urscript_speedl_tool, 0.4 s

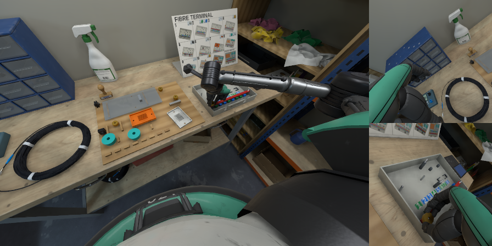R 134 411 409, -1 100 0, 65 1 76, 16, tips 15 32 124, 23 63 124, 5 63 124, -10 43 56, -22 42 51. L -462 63 133, 1 100 0, 45 0 -89, 96, tips 15 12 123, 21 -106 124, 4 -106 125, -13 -107 122, -28 -104 102. Base. Head -18 52. Camera 1365, 1 82 58, 100 -2 0

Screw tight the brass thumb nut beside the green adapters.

speedl(in_tool([0.000, 0.000, 0.000, 0.00, 0.00, 0.00]), a=5) # right
rq_move(197) # right
set_thumb([-0.003, -0.033, 0.004]) # right
set_index([0.003, 0.021, 0.003]) # right
set_middle([0.000, 0.017, 0.003]) # right
set_ring([0.000, 0.000, 0.000]) # right
set_little([0.000, 0.000, 0.000]) # right
speedl(in_tool([0.000, 0.000, 0.000, 0.00, 0.00, 0.00]), a=5) # left
rq_move(0) # left
set_thumb([0.000, 0.000, 0.000]) # left
set_index([0.000, 0.000, 0.000]) # left
set_middle([0.000, 0.000, 0.000]) # left
set_ring([0.000, 0.000, 0.000]) # left
set_little([0.000, 0.000, 0.000]) # left
set_base([0.000, 0.000, 0.000])
set_head([0.00, 0.00])
